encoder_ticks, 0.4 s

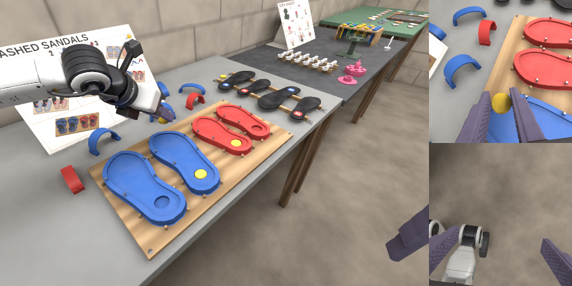R joints 113 67 -95 127 -73 97 -119, 339 -270 120, 0 0 -100, 0 -100 0, 128. L joints 93 66 -90 114 -118 63 50, 581 289 110, 66 -6 -75, -9 -100 0, 30. Torso joints 279. Base. Camera 151 22 435, 72 20 -66, 26 -96 0
3335,2815,963,3498,1215,3155,690,128,3111,2794,1023,3340,708,2761,2612,30,279,0,0,2048

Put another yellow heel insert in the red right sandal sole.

3335,2815,963,3497,1215,3154,690,128,3093,2604,1003,3171,752,2665,2495,0,278,0,0,2048
